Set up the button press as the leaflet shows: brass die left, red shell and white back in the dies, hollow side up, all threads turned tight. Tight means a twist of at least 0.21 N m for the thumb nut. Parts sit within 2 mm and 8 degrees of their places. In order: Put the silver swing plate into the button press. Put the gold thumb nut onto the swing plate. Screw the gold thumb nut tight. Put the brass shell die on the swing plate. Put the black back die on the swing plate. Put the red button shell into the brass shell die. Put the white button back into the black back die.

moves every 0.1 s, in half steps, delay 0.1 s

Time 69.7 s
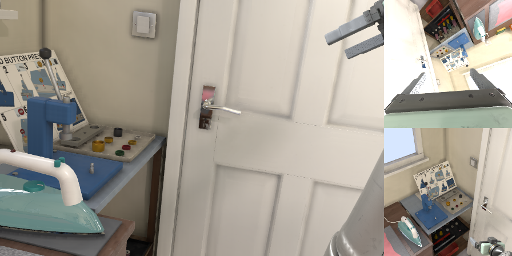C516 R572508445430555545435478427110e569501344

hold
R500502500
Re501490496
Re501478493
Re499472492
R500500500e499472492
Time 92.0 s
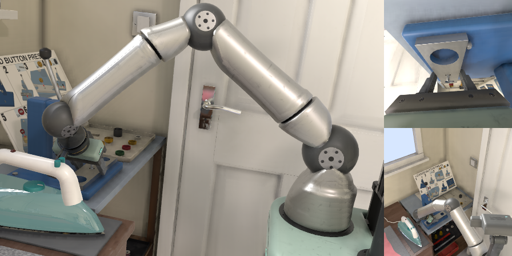C516 R446603489514574566402500522056e507505467

hold
R501502498
hold
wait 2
R503478500
R509456502
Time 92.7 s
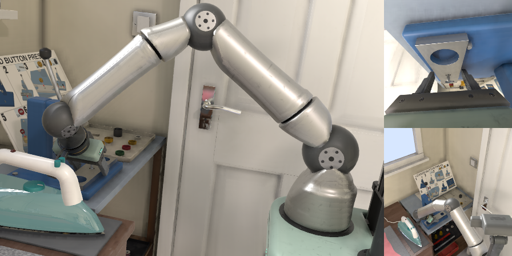C516 R446603489515574566402500522067e507505467

R529450508499502502500
R551456520496504505500
R553474550490510510500
R541494574482516516496
R522504581479522519500e545480556
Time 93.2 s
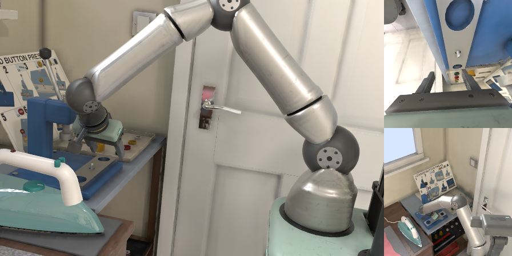C516 R456593496513578561404496527067e518494470

R509502576478524521494
R497504574478522518500
R493502573478522518496
R488502572476524517500
R483502573478526515497
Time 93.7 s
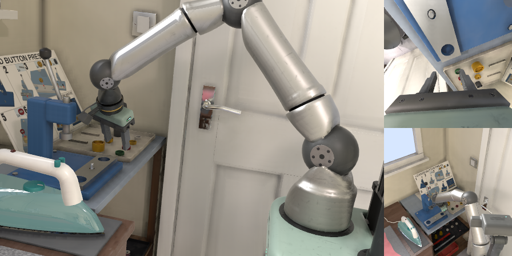C516 R457594517509591540414487549055e527492484

R480502573476526514500
R478502572476524514496
R477502571477526513500
R475502570476526511500
R474502574476526511500
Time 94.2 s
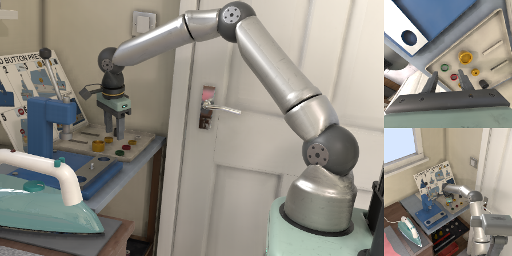C516 R450594537504598517431491572048e528501500

R473502578478524508500
R473502576483518505500
R477504571489512504497
R481510559
R485516544
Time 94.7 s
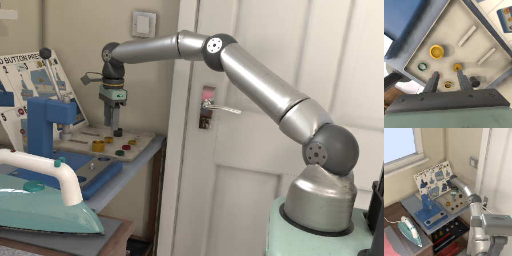C516 R444595558500600500445500583045e522522512

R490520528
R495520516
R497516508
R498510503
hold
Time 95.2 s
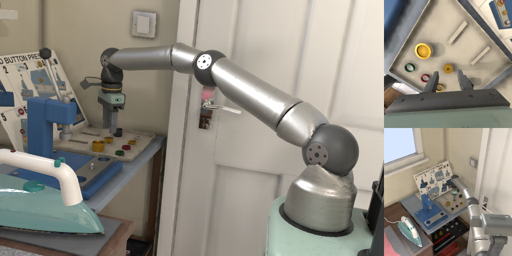C516 R442600563500600500445500583045e517533514

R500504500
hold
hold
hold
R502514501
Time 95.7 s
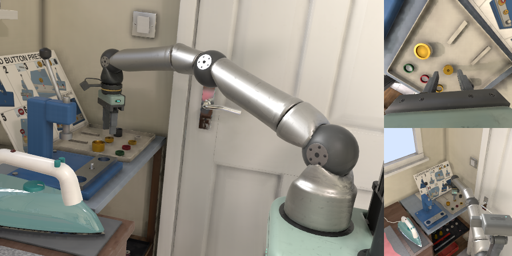C516 R442600563500600500445500583045e517533514

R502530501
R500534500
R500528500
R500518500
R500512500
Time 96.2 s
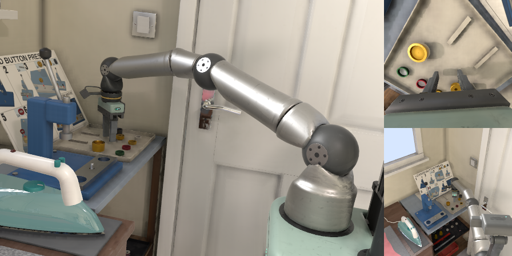C516 R442607563500600500445500583045e517535515

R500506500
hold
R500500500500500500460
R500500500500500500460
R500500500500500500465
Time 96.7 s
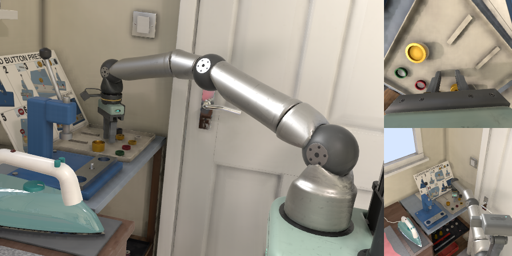C516 R442608564500600500445500583019e517536515

hold
hold
hold
R500484500500512500519
R502470501500528500532
R503470505500542500500
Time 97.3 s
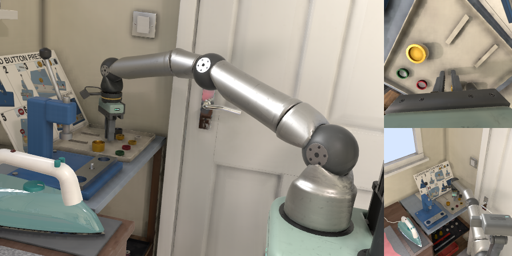C516 R442606564500600500450500587029e517535515

R507478508500552500511
R510484513500558500500
R513486516500558500500
R513492518498558499500
R515496520500558500500e508506512
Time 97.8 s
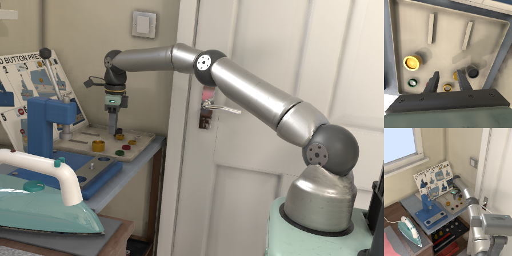C516 R445601567500600500500500600043e518533514

R515500520500556500500e510504510
R517500521500552500500
R512500517500538500500
R512500517500522500500
R508500512
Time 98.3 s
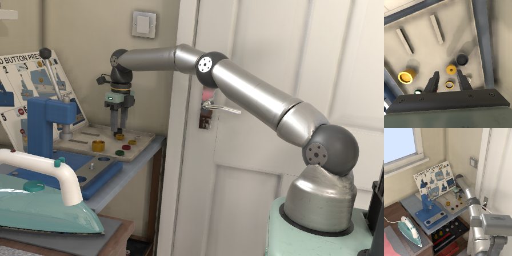C516 R448600572500600500544500590043e519534516

R505502507
R502500504500500500500
hold
R500500500
hold
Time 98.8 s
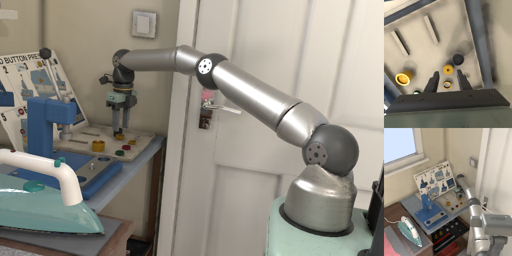C516 R449601574500600500546500589043e519535517

hold
hold
R500514500500494500500
R502528501500488500500
R502532501
R501524498500496500500
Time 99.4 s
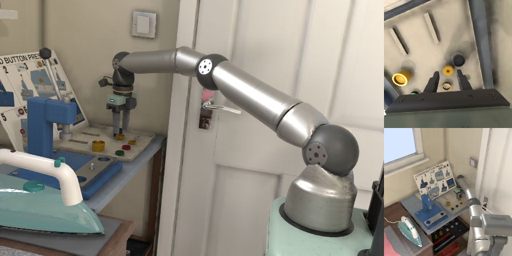C516 R450604574500600500542500591043e520536517

R500518500
R500512500
R500508500
hold
R500500500
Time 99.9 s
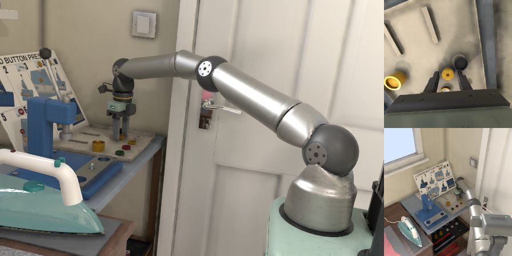C516 R450608574500600500540500592043e520537518

R500498500500500500460
R500500500500500500460
R498500499500500500468
hold
hold
hold
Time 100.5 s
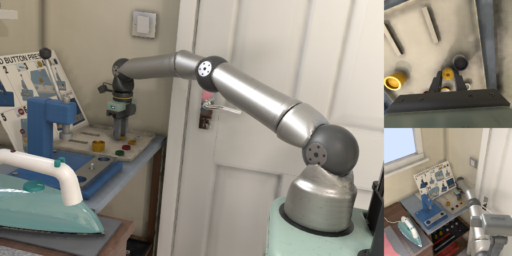C516 R450608574500600500540500592028e520537518

R500478500
R501454496
R500436477500496500500
R499432456500490500500
R498452429500480500500
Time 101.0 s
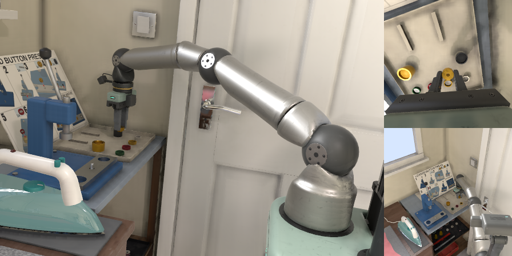C516 R449598570500600500538500593028e521531516

R498478409500470500500
R498494403500464500500
R500498408498464499500e522446476
R498500409498464499500e517458478
R497498411500462500500
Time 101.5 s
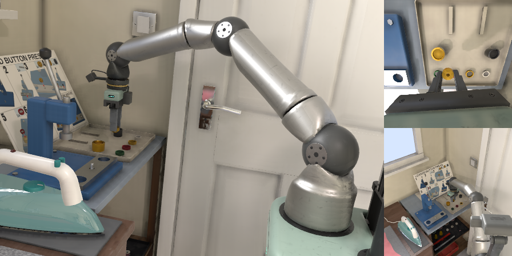C516 R449593546500600500509500600028e527511508

R497498408500462500500
R498500409498462499500
R498500409498462499500
R497498408500464500500
R496498405499464502500
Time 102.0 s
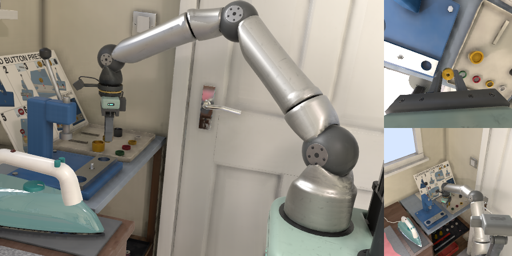C516 R448593520500600501472500596028e529501501

R496500405498468499500
R494500411498478499500e495488478
R494500421500488500500e495490481
R494500437500494500500
R494500447
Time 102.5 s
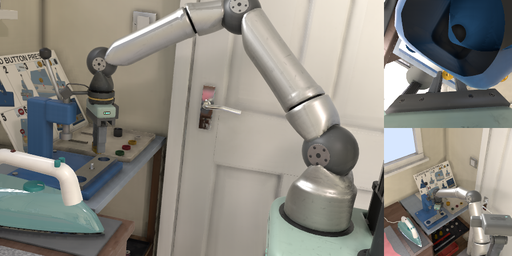C516 R447593496500600500452500588028e529496493

R494502462
R494504475
R497508485
R499508492
R500504497
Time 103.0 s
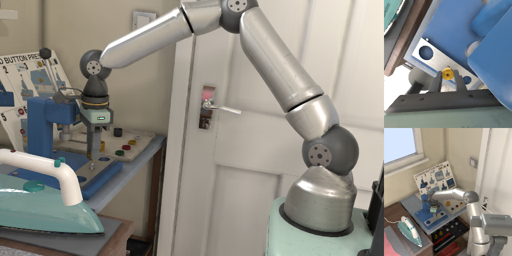C516 R446594488500600500452500587028e527495490

hold
hold
R500500500
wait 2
R499506502
R497514500
R498516499
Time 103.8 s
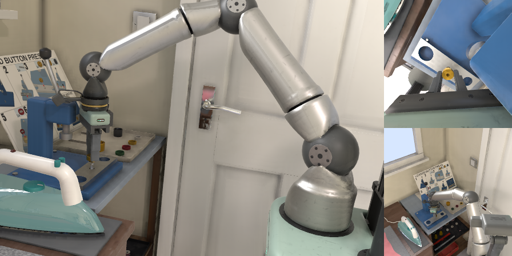C516 R446596488500600500452500587028e526496490

R500514500
R500514500
R500512500
R500506500
hold
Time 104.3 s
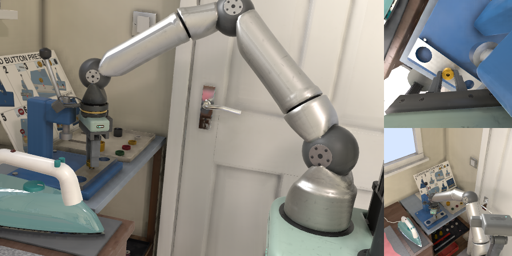C516 R446599488501600500451500587028e525497490

hold
R500500500
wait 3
R500500500500536500504
R499500502500572500500
R499500502500590500500
R499500502502600501500
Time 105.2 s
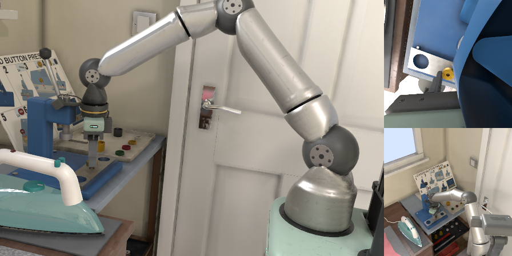C516 R446599488501600500485500599028e524496488

R499500502502604501500
R499500502500604500500
R499500502500604500500e494494475
R499500504502590501510
R499500504502516501508
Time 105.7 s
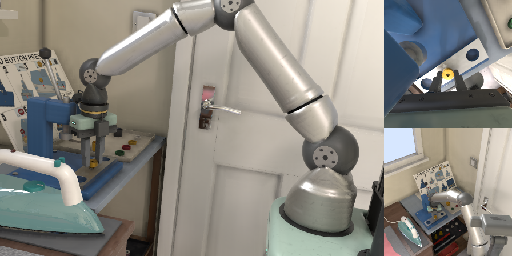C516 R446599488500600499574500567032e522494479

R500500500500436500500
R500500500500402500500
R500500500500396500500
R501502498500394500500
R500500500500394500500e509512537
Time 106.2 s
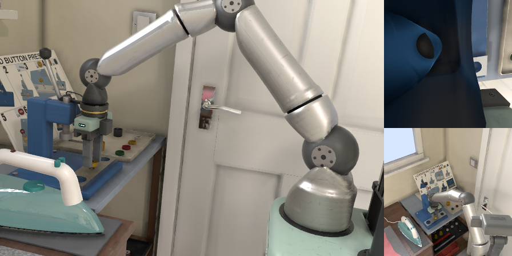C516 R446599488500600500518500598036e523495483

R500500500500396500500
R500500500500412500486
R500500500500484500500
R500500500500564500500
R499500502500600500500
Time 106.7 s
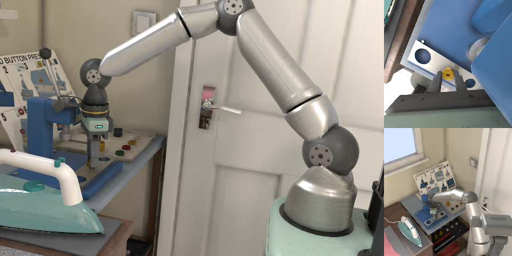C516 R446599488500600500465500594028e525497490

R499500502500606500500
R499500502500608500500e492492471
R498500503500606500500
R498500503500606500500
R498500503500592500510
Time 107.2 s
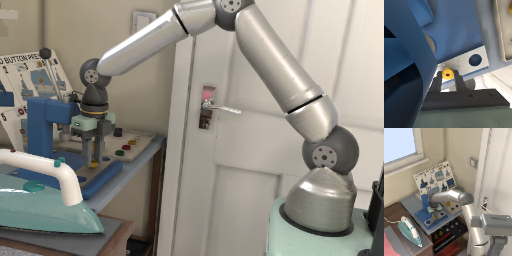C516 R446599488500600499559500581028e523494481

R499500504502518501508
R500500503502440501500
R500500500500404500500e507508533
R498500499500396500500
R500500500500396500500
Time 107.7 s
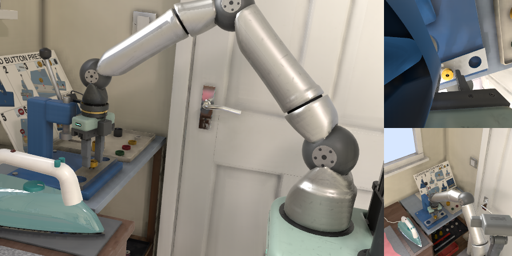C516 R446599488500600500537500593036e523494482

R501500498500396500500
R500500500500396500500
R500500500500410500486e506514531
R500500500500484500500
R499500502500564500500
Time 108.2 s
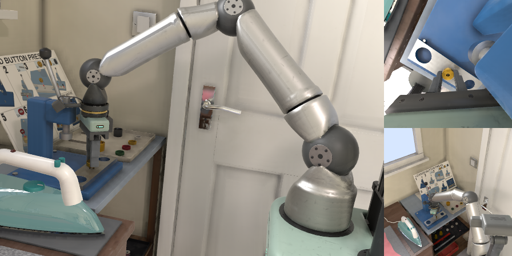C516 R446599488500600500453500588028e525497490

R499500502501600498500
R499502502500606500500
R499502502500606500500
R499500502500606500500e494492472
R500500503502608501500
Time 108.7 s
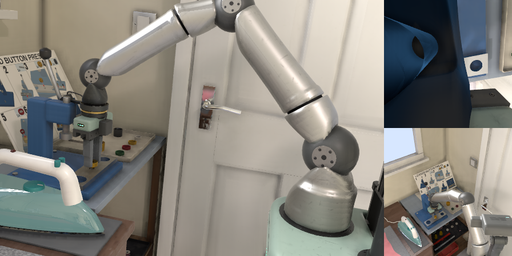C516 R446599488500600499542500591028e523495482

R500500503500592500510
R500500503500518500508
R500500503502440501500
R500500500502406501500
R498500499501398498500e505510535
